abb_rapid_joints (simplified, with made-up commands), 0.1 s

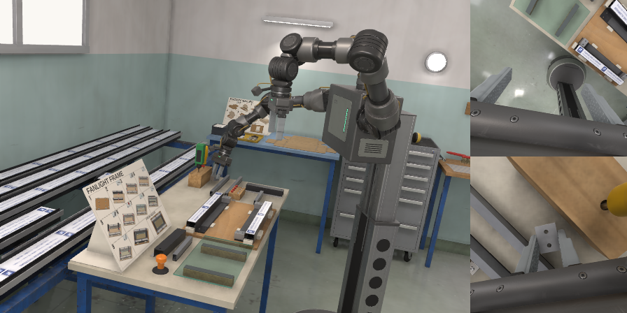R joints 75 54 -123 61 -26 19 -106, 565 -541 862, 28 20 -94, 58 -81 0, 29. L joints 145 39 -134 102 -78 38 141, 488 367 1310, 0 0 -100, 0 -100 0, 110. Torso joints 875. Base. Camera 834 1790 1593, -15 -96 -25, -99 13 11
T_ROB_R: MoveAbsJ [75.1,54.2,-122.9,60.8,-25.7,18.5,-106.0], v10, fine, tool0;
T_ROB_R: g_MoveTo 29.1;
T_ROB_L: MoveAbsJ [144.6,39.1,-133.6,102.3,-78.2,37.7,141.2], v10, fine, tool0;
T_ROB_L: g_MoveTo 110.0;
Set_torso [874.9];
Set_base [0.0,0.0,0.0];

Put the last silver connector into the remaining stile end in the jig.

T_ROB_R: MoveAbsJ [79.7,57.8,-123.4,66.4,-29.2,17.0,-106.6], v300, fine, tool0;
T_ROB_R: g_MoveTo 0.1;
Set_base [-0.1,0.0,0.0];
